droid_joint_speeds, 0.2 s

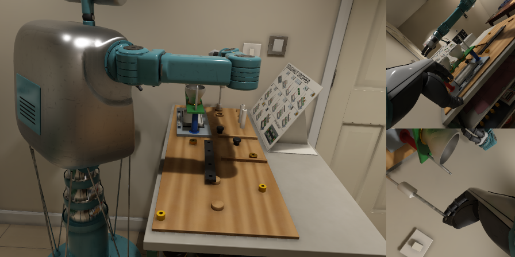R joints 100 55 -96 104 -15 3 19, 625 -132 288, 96 26 -11, -26 97 0, 3, tips 15 37 124, 21 54 126, 4 55 125. L joints 19 22 -4 139 64 -84 -17, 389 103 142, 20 -37 -91, -44 79 -42, 54, tips 15 -12 125, 21 -81 126, 4 -82 125. Torso joints 299. Base. Camera -442 -932 532, 68 61 -41, 69 -72 7

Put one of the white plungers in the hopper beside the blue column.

[0.90, 0.30, -0.57, 0.49, 0.15, 0.06, 0.30, 1.00, 0.000, 0.000, 0.000, 0.000, 0.000, 0.000, 0.000, 0.000, 0.000, 0.00, 0.00, 0.00, 0.00, 0.00, 0.00, 0.00, 0.43, 0.000, 0.000, 0.000, 0.000, 0.000, 0.000, 0.000, 0.000, 0.000, 0.000, 0.000, 0.000, 0.00]
